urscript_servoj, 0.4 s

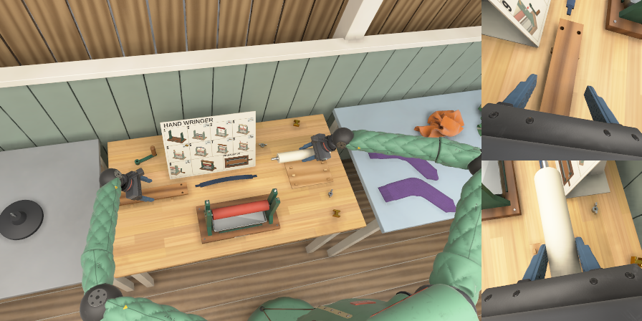R joints 100 50 -115 108 -79 38 -40, 788 -154 179, 21 52 -83, 98 -6 20, 45. L joints 76 62 -95 70 -52 72 -98, 825 545 66, -4 -59 -80, -100 6 0, 82. Torso joints 683. Base. Camera 222 437 1462, 42 -21 -89, -27 -96 10
servoj([1.7372, 0.8742, -2.0060, 1.8808, -1.3822, 0.6683, -0.6934]) # right
rq_move(150) # right
servoj([1.3339, 1.0793, -1.6650, 1.2244, -0.9032, 1.2514, -1.7039]) # left
rq_move(66) # left
set_torso([0.683])
set_base([0.000, 0.000, 0.0000])

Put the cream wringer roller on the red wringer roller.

servoj([1.8444, 0.8239, -1.9919, 1.9724, -1.4050, 0.7035, -0.5152]) # right
rq_move(185) # right
servoj([1.3321, 1.0783, -1.6654, 1.2231, -0.9030, 1.2499, -1.7052]) # left
set_torso([0.684])
set_base([0.000, 0.000, 0.0002])
